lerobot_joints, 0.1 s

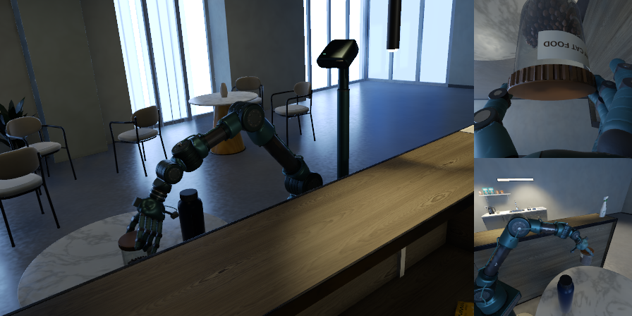R joints 45 34 83 0 26 -90, 569 -545 1022, 43 -43 -79, 70 71 0, 102, tips 0 -62 144, 35 78 145, 12 58 147, -12 58 147, -35 86 142. Camera 1666 29 1671, -93 -18 -32, -16 98 -8
{"j1.pos": 44.8, "j2.pos": 33.6, "j3.pos": 83.2, "j4.pos": 0.0, "j5.pos": 25.5, "j6.pos": -90.2, "grip.pos": 81, "thumb_x.pos": 0.0, "thumb_y.pos": -62.4, "thumb_z.pos": 144.2, "index_x.pos": 34.5, "index_y.pos": 77.7, "index_z.pos": 144.7, "middle_x.pos": 11.5, "middle_y.pos": 57.7, "middle_z.pos": 146.9, "ring_x.pos": -11.5, "ring_y.pos": 58.2, "ring_z.pos": 146.5, "little_x.pos": -34.5, "little_y.pos": 85.7, "little_z.pos": 142.0}

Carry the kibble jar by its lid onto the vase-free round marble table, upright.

{"j1.pos": 47.2, "j2.pos": 38.1, "j3.pos": 81.8, "j4.pos": 0.2, "j5.pos": 22.2, "j6.pos": -89.9, "grip.pos": 69, "thumb_x.pos": 0.0, "thumb_y.pos": -33.8, "thumb_z.pos": 145.9, "index_x.pos": 34.5, "index_y.pos": 77.8, "index_z.pos": 144.6, "middle_x.pos": 11.5, "middle_y.pos": 32.9, "middle_z.pos": 146.9, "ring_x.pos": -11.5, "ring_y.pos": 32.5, "ring_z.pos": 146.5, "little_x.pos": -34.5, "little_y.pos": 85.4, "little_z.pos": 142.2}
